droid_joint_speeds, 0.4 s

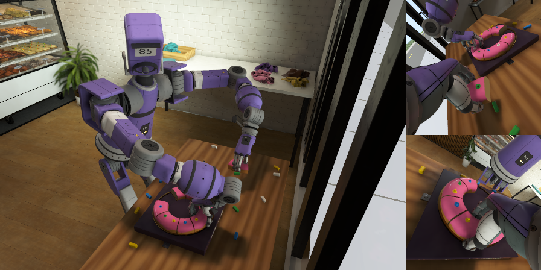R joints 105 18 -107 54 118 -100 -142, 487 -139 49, -1 -2 -100, -100 7 0, 55, tips 15 10 124, 24 79 125, 6 80 125, -10 43 56. L joints 116 58 -107 105 111 -45 -39, 471 152 126, 0 0 -100, -27 96 0, 49, tips 15 -14 124, 24 -78 125, 6 -78 125, -10 -42 56. Torso joints 460. Base. Camera 924 -733 855, -51 69 -51, 79 61 3

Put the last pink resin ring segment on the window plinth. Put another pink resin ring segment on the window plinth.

[-0.01, 0.00, 0.00, -0.01, 0.00, 0.00, -0.01, 0.26, 0.000, -0.018, 0.000, 0.000, 0.025, 0.000, 0.000, 0.029, 0.000, 0.000, -0.001, 0.012, 0.00, 0.00, 0.00, 0.00, 0.00, 0.00, 0.00, 0.64, 0.000, 0.000, 0.000, 0.000, 0.000, 0.000, 0.000, 0.000, 0.000, 0.000, 0.000, 0.000, 0.000, 0.000, 0.000, 0.000]
